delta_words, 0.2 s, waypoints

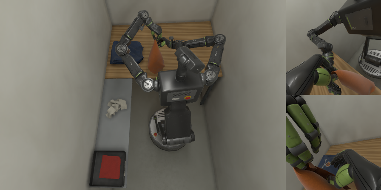R 32 1143 1069, -89 46 -5, -6 -1 100, 30, tips 15 24 124, 21 70 125, 4 70 126, -12 70 122, -27 72 110. L 35 1041 1032, -1 100 0, -94 -1 33, 0, tips 17 -41 125, 23 -51 126, 7 -49 126, -12 -47 121, -28 -49 110. Base. Camera 1489, -6 89 45, 100 7 0

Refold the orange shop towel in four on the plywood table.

R right 2 down 11 away 2 tipleft 1 close 1t500500500i499500500m500500500r500500500l500500500 L right 0t503463480i496521490m497511494r500500500l500500500 B500500500
